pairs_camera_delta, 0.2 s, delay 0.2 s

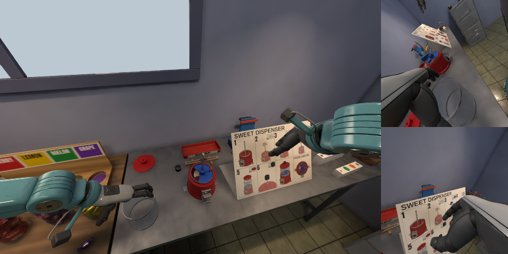R 269 66 406, -29 58 77, 72 -40 57, 29, tips 16 17 124, 15 78 126, 7 44 74. L -210 277 439, 0 82 58, -84 31 -44, 96, tips 15 35 108, 21 -128 109, 4 -128 110. Base. Camera 599, 0 -82 -58

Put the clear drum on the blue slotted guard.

R: position x=+2 y=-1 z=-2 rotation rx=-0.1 ry=+0.1 rz=+0.0 grip=+1 thumb thumb_x=+0 thumb_y=+0 thumb_z=+0 middle middle_x=+0 middle_y=+0 middle_z=+0 | L: position x=+4 y=-2 z=+8 thumb thumb_x=+0 thumb_y=+0 thumb_z=+0 index index_x=+0 index_y=+0 index_z=+0 middle middle_x=+0 middle_y=+0 middle_z=+0 | base forward=+0 left=+0 turn_left=+0.0
